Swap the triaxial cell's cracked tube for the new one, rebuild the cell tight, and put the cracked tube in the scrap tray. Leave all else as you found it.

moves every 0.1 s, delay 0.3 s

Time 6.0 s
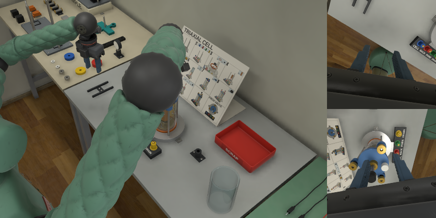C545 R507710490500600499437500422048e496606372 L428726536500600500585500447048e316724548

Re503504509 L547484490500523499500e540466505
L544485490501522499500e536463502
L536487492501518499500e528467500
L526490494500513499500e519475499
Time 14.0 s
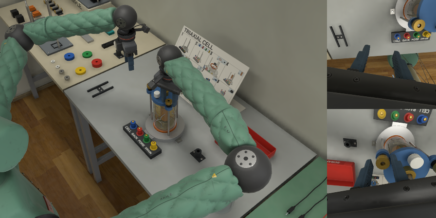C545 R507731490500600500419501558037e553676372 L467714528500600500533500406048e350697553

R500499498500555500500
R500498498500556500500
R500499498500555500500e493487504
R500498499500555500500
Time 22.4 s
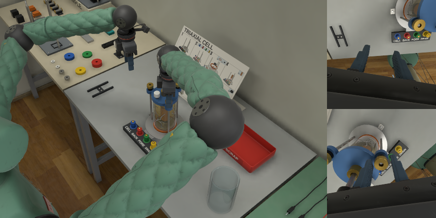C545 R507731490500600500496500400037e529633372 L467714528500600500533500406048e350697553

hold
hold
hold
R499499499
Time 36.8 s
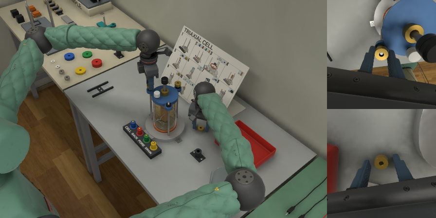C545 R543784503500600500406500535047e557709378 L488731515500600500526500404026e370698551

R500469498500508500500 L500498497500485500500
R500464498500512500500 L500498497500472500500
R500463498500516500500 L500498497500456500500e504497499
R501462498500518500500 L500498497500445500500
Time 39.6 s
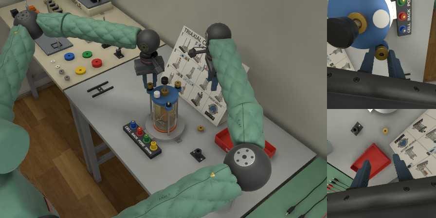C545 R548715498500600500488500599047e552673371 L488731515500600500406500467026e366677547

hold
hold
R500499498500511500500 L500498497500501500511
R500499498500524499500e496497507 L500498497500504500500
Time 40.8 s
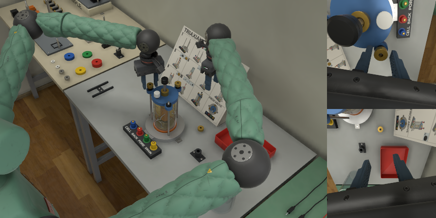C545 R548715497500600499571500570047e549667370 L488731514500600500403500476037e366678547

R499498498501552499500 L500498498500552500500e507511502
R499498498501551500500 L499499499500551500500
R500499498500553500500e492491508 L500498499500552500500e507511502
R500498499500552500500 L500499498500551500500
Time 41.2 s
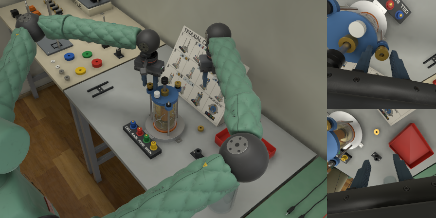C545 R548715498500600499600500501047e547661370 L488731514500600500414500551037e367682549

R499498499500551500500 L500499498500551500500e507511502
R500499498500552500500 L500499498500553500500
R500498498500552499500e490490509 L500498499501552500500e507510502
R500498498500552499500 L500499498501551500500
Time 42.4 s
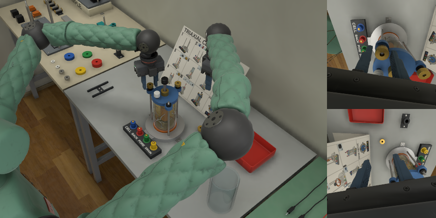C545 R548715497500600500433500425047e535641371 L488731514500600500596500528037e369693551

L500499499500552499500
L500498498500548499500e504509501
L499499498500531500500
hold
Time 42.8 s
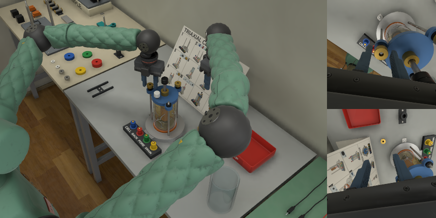C545 R548715498500600500426500432047e534641372 L488731514500600500589500454037e369696551

hold
hold
R500499498 L500498499501499500462
L500498499500496500500
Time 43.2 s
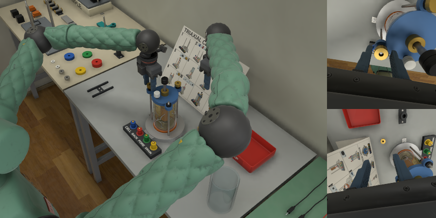C545 R548715498500600500427500432047e534640372 L488731514500600499558499419037e369698551

L500498498500489500500
L500498498500481500500
L500498498500467500500e504497499
L500498498500454500500
L500498498500449500500e503495499
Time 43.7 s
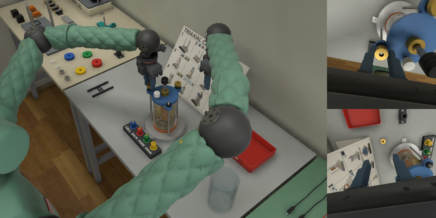C545 R548715498500600500427500432047e534641372 L488731514500600500564500423027e369698551

L500498498500449500500
L500498498500447500500
L500498498500448501500e503496499
L500498498500448501500
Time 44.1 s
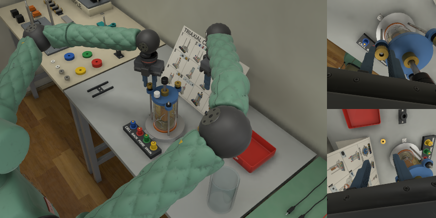C545 R548715498500600500427500432047e534640372 L488731514500600500596500474026e369695551

L500498498500449500500e503496499
L499498498500447500500
L499498498500447501500e505493498
L499498497500448501500
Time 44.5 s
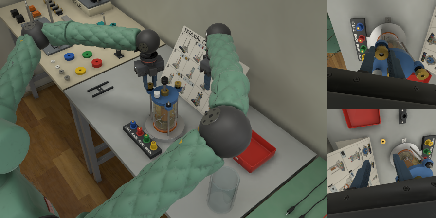C545 R548715498500600500427500432047e534641372 L488731514500600500592500540026e368692551

L499498497500449500500e503496499
L499498497499449500500
L499498497499449500500e505494498
L499498497499447500500
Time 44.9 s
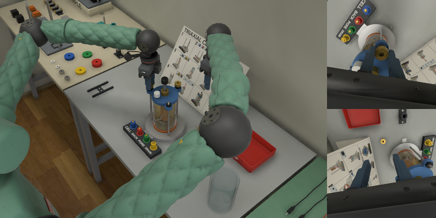C545 R548715498500600500427500432047e534641372 L488731515500600500536500593026e368689550

L499498497499448500500
L499498497499448500500e505495498
L499498496499448500500
L499498496499448500500e504494498
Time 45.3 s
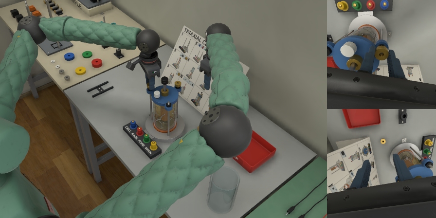C545 R548715498500600500427500432047e534640372 L488731515500600500452500588026e367685549

L499498496499448500500e504494498
L500498496499448500500e504494498
L500498496499448500500e505494498
L500498496500449500500e505494498
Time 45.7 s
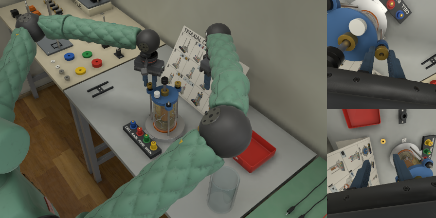C545 R548715498500600500427500432047e534640372 L488731515500600500405500530026e366681548

L500498496500452500500e505495498
L500498496499469500500e505499499
L500498497499489500500e505502500
hold
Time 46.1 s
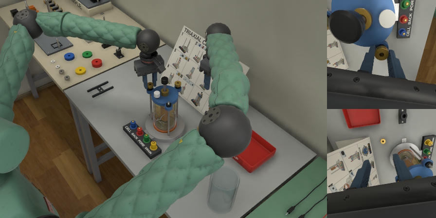C545 R548715498500600500427500432047e534640372 L488731515500600500407500463026e366677547

hold
L500498496500502500511
L500498496500505500500
L500498496499512500500
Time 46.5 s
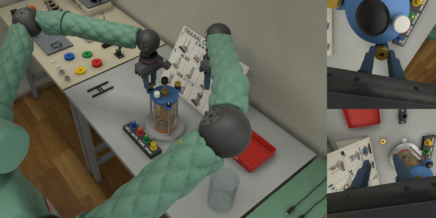C545 R548715498500600500427500432047e534641371 L488731515500600500427500431026e366675546

L500498498499520500500
L500499499500534500500e506511503
L500499499500546499500
L500499499500550500500e507512503
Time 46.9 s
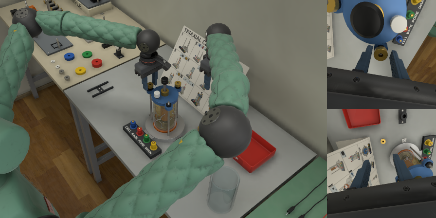C545 R548715497500600500427500432047e534641372 L488731514500600500422500438037e366676547

L500499499500551500500
L500498498500552500500e507513503
L500499498500552500500
L500497498500552500500e507511502
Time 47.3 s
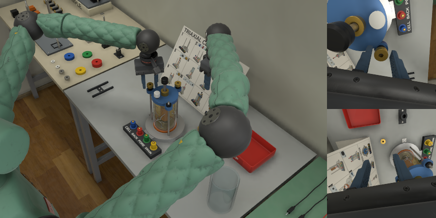C545 R548715498500600500427500432047e534641372 L488731514500600500400500494037e366679548

L500499499500552500500
L500498499500552500500e507511502
L500499498500552500500
L500498498500553500500e506510502
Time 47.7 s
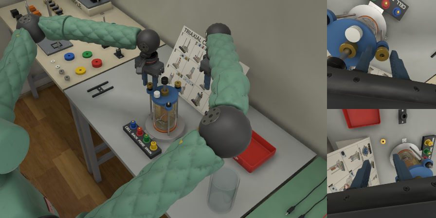C545 R548715498500600500427500432047e534641372 L488731514500600499418500557037e367684549

L499499498501552500500
L500498499501551499500
L500499499500551500500e505511502
L500499499500552500500
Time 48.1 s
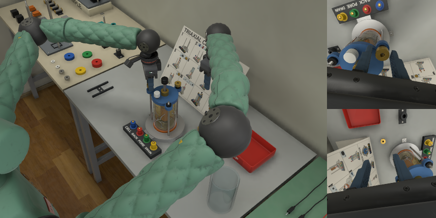C545 R548715498500600500427500432047e534641372 L488731514500600499483501599037e368687550

L500498498500551500500e507509501
L500498498500553500500
L500498498500552500500e507510501
L500498498500552500500
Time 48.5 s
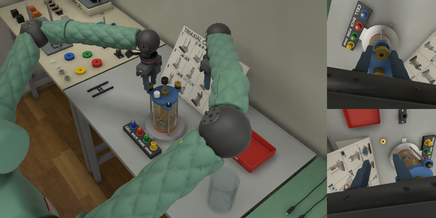C545 R548715498500600500427500432047e534640372 L488731514500600500563500577037e368691550

L500498498500552500500e506509501
L500499499500552499500
L500499499501552499500e505509501
L499499498501551500500
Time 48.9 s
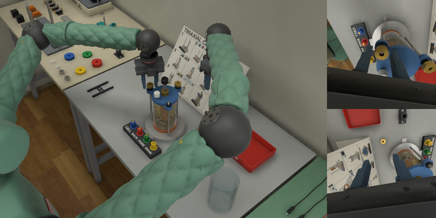C545 R548715498500600500427500432047e534641372 L488731514500600499599500510037e369694551

L500498498500549500500
L500499498500530500500
L500498499500511500500
hold
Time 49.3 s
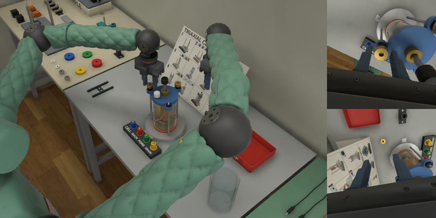C545 R548715498500600500427500432047e534640372 L488731514500600500584500445037e369696551

hold
L500498498500498500463
L500498498500496500500e505499499
L500499498500489500500e504498499
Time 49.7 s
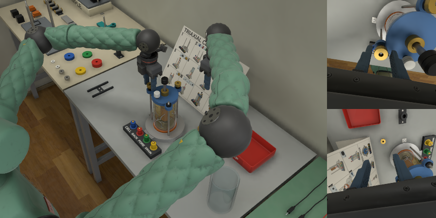C545 R548715498500600500427500432047e534640372 L488731514500600500559500419037e370698551

L500499497500480500500
L500498498500467500500
L500498498500455500500e504497499
L500498498500449500500
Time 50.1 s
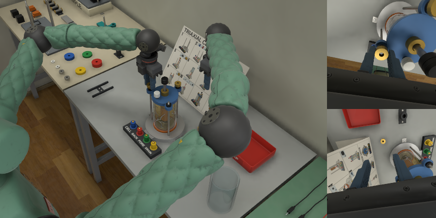C545 R548715498500600500427500432047e534641372 L488731515500600500565500424026e369697551

L500498497500448500500
L500498498500448500500e504496499
L500498497500447500500
L500498498500448500500e505494498
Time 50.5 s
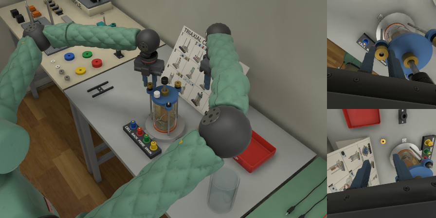C545 R548715498500600500427500432047e534641372 L488731514500600500597500475026e369695551

L500498497500449501500
L500498497500448500500e503496499
L500498497500448500500
L499498497499448500500e503496499
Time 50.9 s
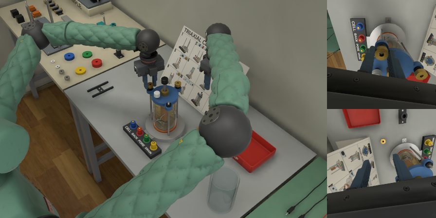C545 R548715498500600500427500432047e534640372 L488731514500600500587500550026e368692551

L499498497499449500500
L499498497500448500500e504494498
L499498497499447500500
L499498497499449500500e505495498
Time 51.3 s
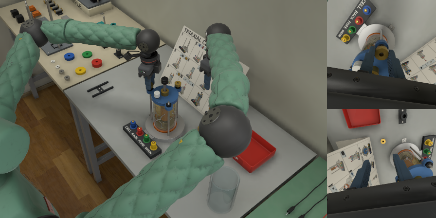C545 R548715498500600500427500432047e534640372 L488731515500600500527500596026e368689550

L499498497499449501500
L499498497499448500500e505494498
L500498497499448500500
L500498497499449500500e505494498
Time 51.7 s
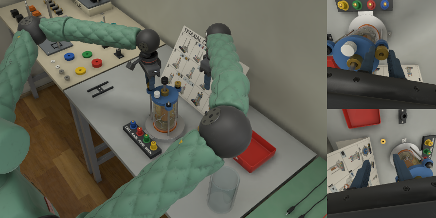C545 R548715498500600500427500432047e534641371 L488731515500600500452500588026e367685549

L500498497500449500500
L500498496500449500500
L500498496499448500500e504494498
L500498497499449500500e504491497
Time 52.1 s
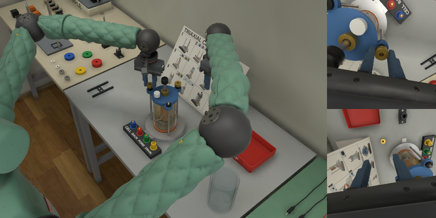C545 R548715498500600500427500432047e534640372 L488730515500600500404500529026e366681548

L500498497500452500500
L500498497500469500500
hold
hold
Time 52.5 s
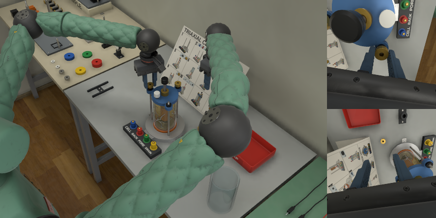C545 R548715498500600500427500432047e534640372 L488730515500600500411500454026e366677547

hold
L500498497500502500511
L500498497500504500500
L500498497499511500500
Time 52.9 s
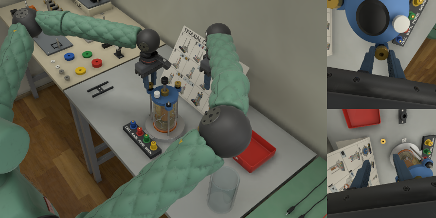C545 R548715498500600500427500432047e534640372 L488730515500600500427500432026e366675547

L500499498499520500500
L500499499500534500500e506509502
L500499499500546499500
L500498499500550500500e506512503
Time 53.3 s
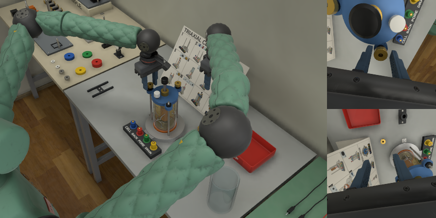C545 R548715497500600500427500432047e534640372 L488730514500600500422500438037e366676547

L499498499500551500500
L500498498500551500500e506512503
L500499498500553500500
L500498498501553500500e507510502
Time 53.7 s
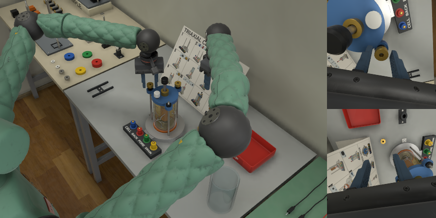C545 R548715498500600500427500432047e534641372 L488730514500600500400500503037e366680548

L500499498500551500500
L500498498500552500500
L500499499500552500500e507511502
L500499499500551500500
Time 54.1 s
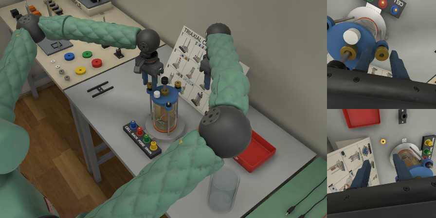C545 R548715498500600500427500432047e534641372 L488730514500600500431500572037e367683549

L500498498500551500500
L500498498500551500500e506511502
L500499498500553499500
L500498498500551499500e505508501
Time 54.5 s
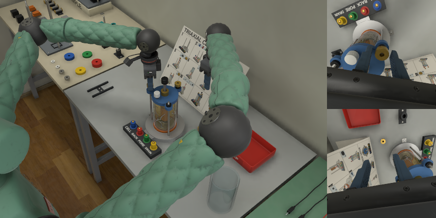C545 R548715498500600500427500432047e534641372 L488730514500600499501501600037e368687550

L499499499501551500500
L499498499501551500500
L500499498500552500500e508511501
L500498498500552500500
